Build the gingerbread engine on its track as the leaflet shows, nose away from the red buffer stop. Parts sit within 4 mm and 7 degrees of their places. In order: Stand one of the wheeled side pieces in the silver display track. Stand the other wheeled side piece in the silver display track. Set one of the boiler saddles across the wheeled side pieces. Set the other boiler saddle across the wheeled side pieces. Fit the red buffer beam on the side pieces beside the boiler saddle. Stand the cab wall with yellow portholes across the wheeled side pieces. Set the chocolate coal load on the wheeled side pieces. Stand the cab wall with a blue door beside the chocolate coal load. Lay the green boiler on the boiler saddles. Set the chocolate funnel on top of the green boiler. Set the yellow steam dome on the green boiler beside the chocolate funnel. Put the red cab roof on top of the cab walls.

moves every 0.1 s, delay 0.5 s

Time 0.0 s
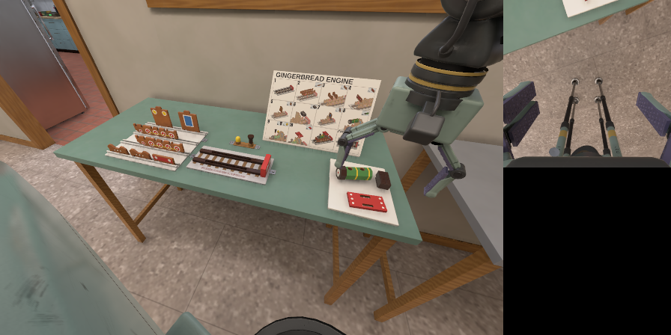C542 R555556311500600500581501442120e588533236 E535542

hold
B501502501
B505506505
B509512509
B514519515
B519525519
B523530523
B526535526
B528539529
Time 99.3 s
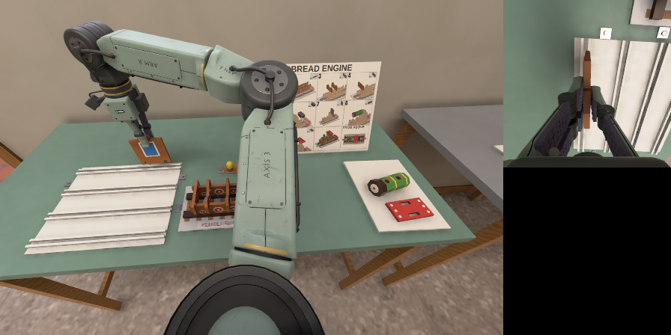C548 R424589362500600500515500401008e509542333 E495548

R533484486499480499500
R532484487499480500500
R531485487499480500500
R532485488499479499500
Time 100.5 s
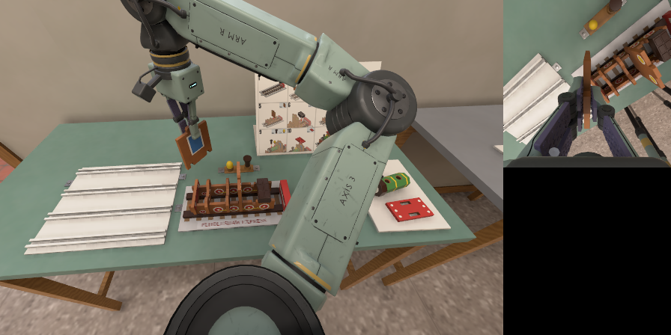C548 R466568345499600501584501446008e546540318 E495548

R538495485499481499500e525501470
R536512486500483499500e527506467
R530530488500486500500e528509465
R521544491499491500500e524512470
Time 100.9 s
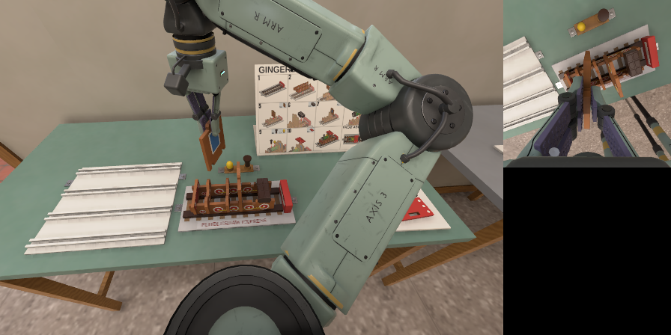C548 R480561339499600500596501472008e556537308 E495548

R513549494499495500500e518518482
R506542498
R503530500
R500517500
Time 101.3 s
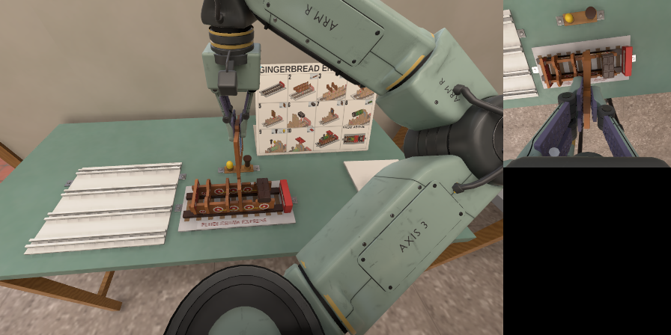C548 R495560333500600500600500498008e567538295 E495548

R500509499
hold
R500501500
hold
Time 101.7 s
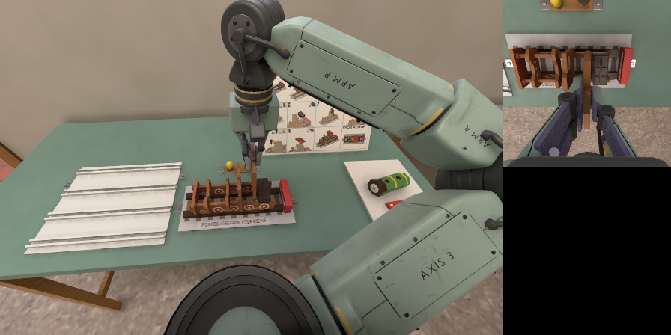C548 R501579331499600500600501507008e575545287 E495548

hold
hold
R500504500
R499508500501500499500
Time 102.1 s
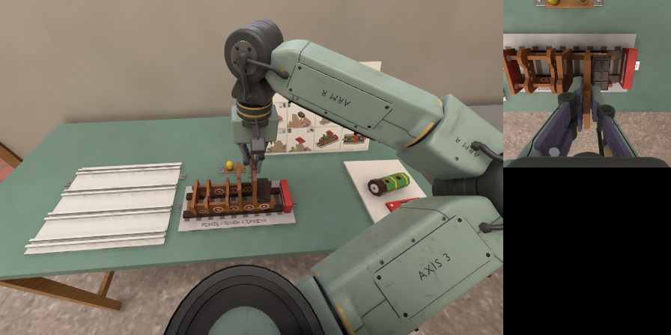C548 R501584330499600500600501507008e576548287 E495548

R499510500
R500510500
R500511500
R500511500
R500508500
R500505500
